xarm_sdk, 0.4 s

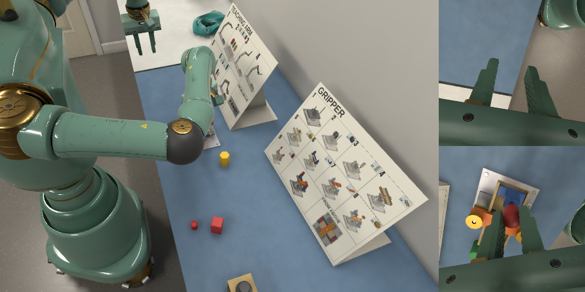R 481 -81 148, -1 0 -100, -83 -56 1, 18. L 373 174 259, 0 1 -100, -100 0 0, 33. Base. Camera 316 -755 847, 20 61 -77, 95 -31 0
right.set_servo_cartesian([481.1, -80.8, 148.1, 179.5, 0.3, -56.0])
right.set_gripper_position(142)
left.set_servo_cartesian([373.3, 174.1, 259.3, -179.8, 0.6, -90.2])
left.set_gripper_position(255)
base.move(0.0, 0.0, 0.0)

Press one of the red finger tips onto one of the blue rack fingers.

right.set_servo_cartesian([482.0, -80.5, 145.4, 179.5, 0.3, -56.0])
right.set_gripper_position(79)
left.set_servo_cartesian([373.4, 174.1, 259.2, -179.7, 0.6, -90.2])
